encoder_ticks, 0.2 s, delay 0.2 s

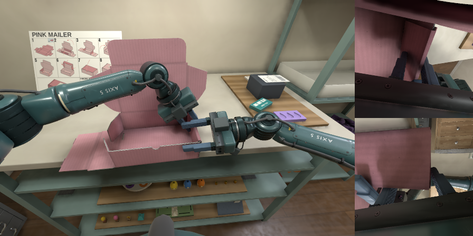R joints 55 60 -68 117 -40 33 -83, 408 -58 933, 10 97 -20, -98 6 -20, 66. L joints 87 16 -83 85 -82 66 -110, 478 -88 913, 0 -53 -85, 5 -85 53, 28. Torso joints 298. Base. Camera 112 -7 1238, 78 -7 -62, -8 -100 0
2676,2733,1276,3374,1592,2420,1101,66,3035,2225,1103,3013,1120,2799,797,28,298,0,0,2048

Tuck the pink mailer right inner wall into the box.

2703,2742,1266,3386,1590,2426,1163,74,3047,2292,1138,3063,1156,2818,791,41,297,0,0,2048
